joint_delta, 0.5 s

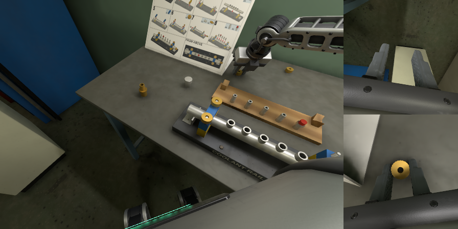R joints 99 72 -114 94 -106 58 49, 502 -444 16, 36 -14 -92, -35 -94 0, 26. L joints 110 73 -82 116 -78 110 -101, 362 332 216, 8 6 -99, -56 83 0, 37. Torso joints 322. Base. Head -17 54. Camera 110 -22 386, 57 -18 -80, -30 -95 0

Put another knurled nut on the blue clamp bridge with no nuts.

R525530516532513531458474 L500500500501500500500500 B500500500 E500500
